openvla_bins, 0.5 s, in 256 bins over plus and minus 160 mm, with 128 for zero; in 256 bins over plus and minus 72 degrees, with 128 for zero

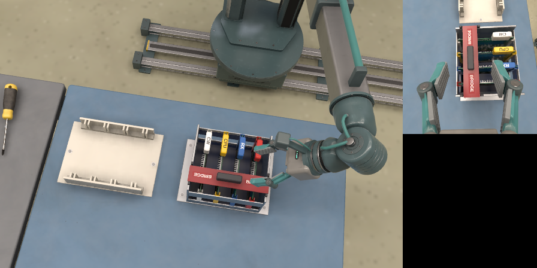R 124 68 987, -72 16 67, 15 -91 38, 60. Base. Camera 1182, 4 -38 -92

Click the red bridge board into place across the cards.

done
